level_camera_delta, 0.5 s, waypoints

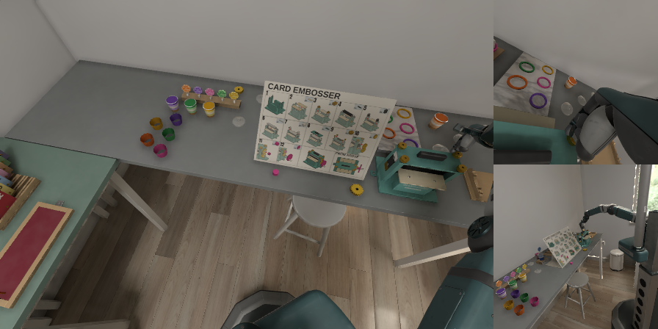R 684 611 440, -1 100 0, 65 1 76, 0, tips 21 43 81, 20 34 118, 6 44 75. Base. Head 64 58. Camera 1617, 0 85 53, 100 0 0

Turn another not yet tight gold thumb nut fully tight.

R502497496501500500500t500502499i494536510m500500500 E500500
